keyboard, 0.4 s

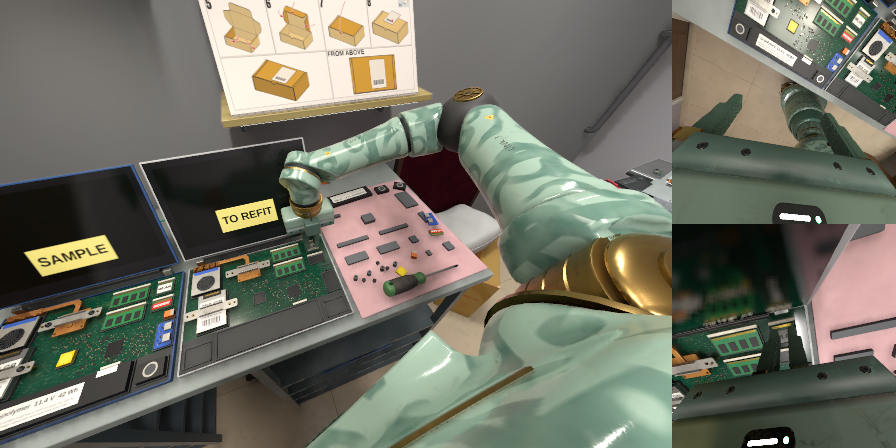R -64 451 369, 0 100 1, 94 0 34, 12. L -416 207 10, 0 100 0, 81 0 59, 110. Base. Head -36 46. Camera 479, 0 72 70, 100 0 0

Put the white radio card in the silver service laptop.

R> d6 r27 w1 e4 z33
